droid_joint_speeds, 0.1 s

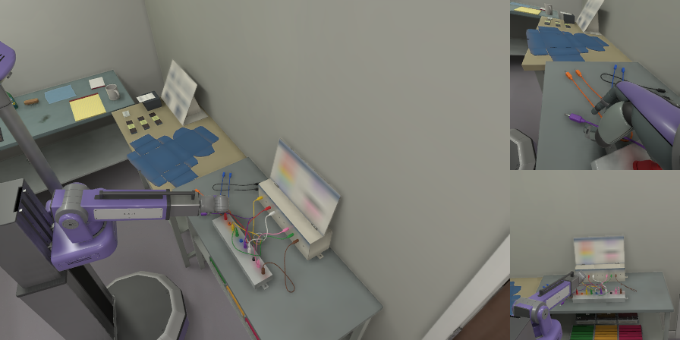R joints 6 75 101 -140 86 111, 566 72 45, -39 13 -91, 42 90 -5, 8, tips 15 28 122, 15 66 123, 6 37 87, -8 31 79, -18 32 70. Torso joints 697. Base. Camera 467 -1046 1392, 21 68 -70, 95 -32 -3

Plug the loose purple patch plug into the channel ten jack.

[-0.01, -0.02, -0.023, 0.00, -0.02, -0.01, 0.91, 0.000, 0.000, 0.000, 0.000, 0.000, 0.000, 0.000, 0.000, 0.000, 0.000, 0.000, 0.000, 0.000, 0.000, 0.000, 0.000, 0.000, 0.000, 0.00]
